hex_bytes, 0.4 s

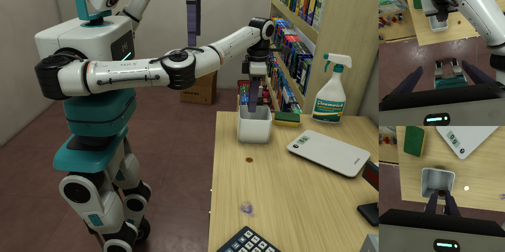R 207 440 866, -1 100 0, -13 0 -99, 22. L 13 214 920, 0 100 0, -12 0 -99, 128. Camera 573, -1 51 86, 100 2 0

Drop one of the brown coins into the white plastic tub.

7E073882C800800800FFF800800800800800800000
